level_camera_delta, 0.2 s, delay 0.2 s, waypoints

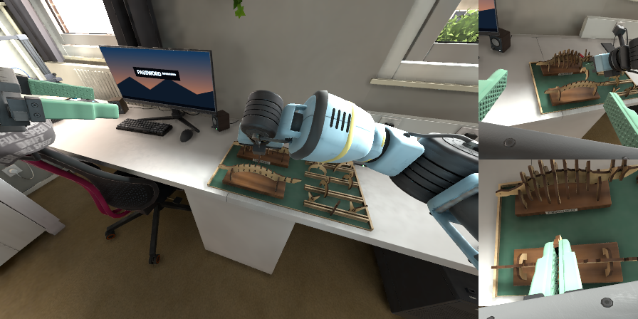R 68 297 408, 12 78 61, 98 0 -19, 4. L -238 98 262, 60 37 71, 76 0 -65, 110. Base. Camera 1181, 0 65 76, 100 0 0

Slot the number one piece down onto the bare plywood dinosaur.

R434526514501515500496 L500500500500500500500 B500500500
